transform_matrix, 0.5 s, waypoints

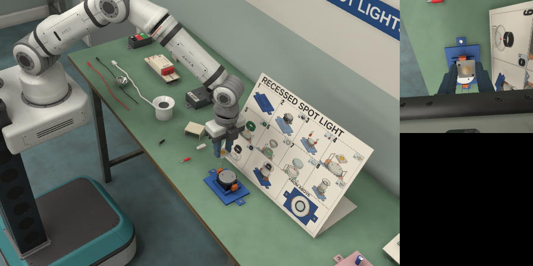R 358 -563 113, 0 0 -100, 100 -9 0, 30. Camera -342 -1278 1086, 48 56 -67, 78 -62 4
matrix: 0.087 0.996 -0.002 0.358 0.996 -0.087 0.003 -0.563 0.003 -0.002 -1.000 0.113; gripper: 0.030

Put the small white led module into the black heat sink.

matrix: 0.082 0.997 -0.003 0.344 0.997 -0.082 -0.002 -0.610 -0.003 -0.003 -1.000 0.084; gripper: 0.025
